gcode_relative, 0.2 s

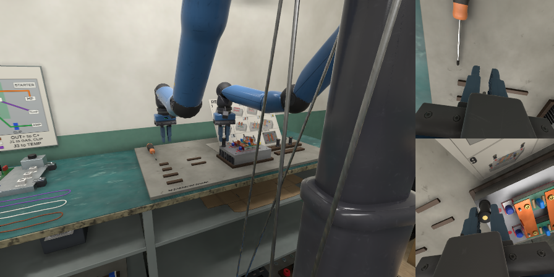R 523 78 112, 2 -1 -100, 0 -100 1, 20. L 580 349 107, 0 0 -100, 26 -96 0, 18. Base. Camera -381 306 386, 95 -16 -28, -17 -99 -1

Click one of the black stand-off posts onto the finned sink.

T1 G91 G1 X-0.2 Y-0.6 Z5.9 A0.0 B0.0 C0.0 S10.4
